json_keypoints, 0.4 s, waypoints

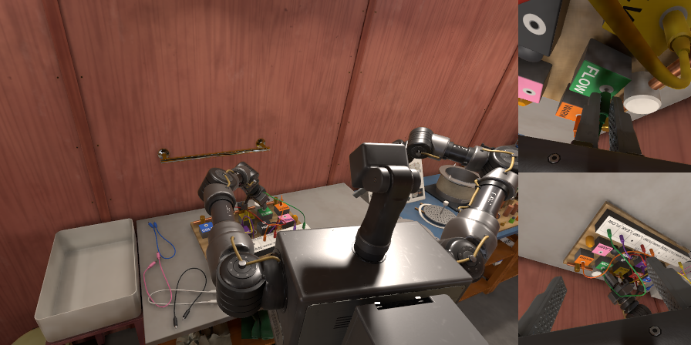R 523 -262 315, 24 47 -85, -89 46 0, 90. L 734 53 86, 28 -44 -85, 85 53 0, 11. Camera -329 333 922, 84 -19 -51, -18 -98 7
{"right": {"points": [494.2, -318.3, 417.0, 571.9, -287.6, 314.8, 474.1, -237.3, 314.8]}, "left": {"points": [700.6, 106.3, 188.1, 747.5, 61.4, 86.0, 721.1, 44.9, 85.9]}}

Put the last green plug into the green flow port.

{"right": {"points": [496.8, -318.6, 415.2, 574.0, -288.2, 312.5, 476.2, -237.9, 312.8]}, "left": {"points": [701.3, 107.1, 169.0, 742.7, 59.8, 66.3, 725.4, 49.0, 66.3]}}
